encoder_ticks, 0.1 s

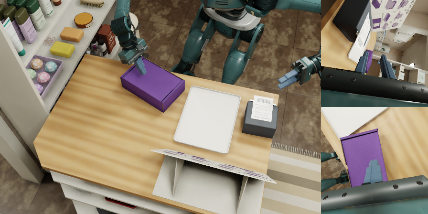R joints 101 9 -98 49 -59 77 -53, 597 5 978, 0 41 -91, 100 2 1, 0. L joints 111 140 -112 119 -37 44 15, 308 468 963, 89 -41 -22, 20 -10 97, 31. Torso joints 323. Base. Camera 1246 690 2051, -42 -39 -82, -63 77 -4
3192,2150,934,2610,1375,2919,1443,0,3311,3638,773,3405,1623,2548,2216,31,323,0,0,2048

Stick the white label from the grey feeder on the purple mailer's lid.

3192,2150,933,2609,1375,2919,1443,0,3331,3636,724,3390,1619,2537,2181,31,323,0,0,2048
